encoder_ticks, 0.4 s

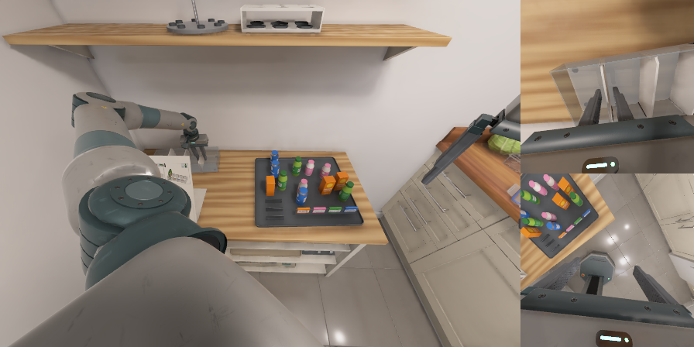R joints 120 28 -97 107 -62 90 -102, 515 -86 456, 0 0 -100, 0 -100 0, 128. L joints 60 88 -94 73 -87 48 -145, 400 824 47, 11 13 -98, -76 65 0, 28. Torso joints 812. Base. Head 45 47. Camera 111 60 717, 48 48 -73, 71 -71 0
3418,2366,948,3270,1340,3069,885,128,2728,3055,976,2880,1062,2599,402,28,812,0,0,2048,2560,2581

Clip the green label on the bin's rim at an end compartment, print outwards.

3418,2367,948,3270,1340,3068,885,128,2778,3109,1051,2967,1004,2723,463,28,812,0,0,2048,2559,2581
